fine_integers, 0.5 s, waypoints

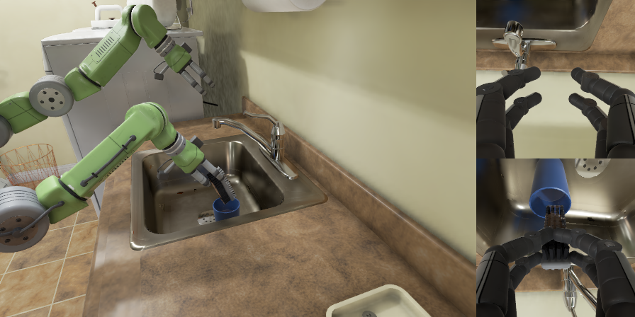R 714 32 970, 56 14 -82, -21 98 2, 0, tips 19 -8 141, 18 4 139, -18 24 146, -18 -24 146. L 762 251 1177, 64 -1 -77, 1 100 0, 36, tips 18 26 147, 18 -26 147, -18 -26 146, -18 26 147. Camera 589 -618 1386, 27 84 -48, 95 -32 -3
71403,3218,96989,-2642,25152,1123,0,1873,-789,14118,1842,401,13947,-1842,2387,14625,-1842,-2413,14604,76250,25063,117749,130,24445,-95,3559,1849,2566,14694,1843,-2593,14673,-1842,-2570,14644,-1842,2584,14651

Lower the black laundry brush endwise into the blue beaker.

72382,2982,98619,-2945,27815,605,586,1856,-1034,14240,1842,633,14095,-1842,658,14046,-1842,-682,14025,76257,25079,117743,134,24445,-99,3575,1848,2563,14699,1842,-2577,14676,-1842,-2554,14647,-1842,2656,14614
